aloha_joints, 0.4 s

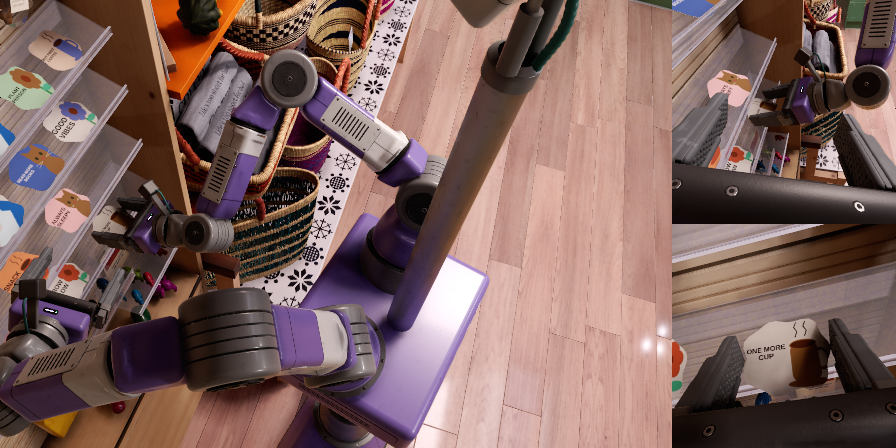R joints -12 62 32 113 36 -73 128, 532 132 691, 91 16 -37, 17 -99 -1, 76. L joints 41 9 0 103 52 85 41, 398 292 874, 39 -86 -33, -92 -33 -23, 94. Torso joints 353. Camera -72 504 1663, 21 -51 -83, -86 -49 9
[0.712, 0.149, -0.005, 1.806, 0.899, 1.492, 0.721, 1.00, -0.208, 1.079, 0.567, 1.964, 0.627, -1.272, 2.237, 0.81, 0.353]

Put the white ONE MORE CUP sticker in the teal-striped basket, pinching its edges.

[0.712, 0.149, -0.005, 1.806, 0.899, 1.492, 0.721, 1.00, -0.209, 1.057, 0.579, 1.966, 0.649, -1.262, 2.220, 0.77, 0.353]
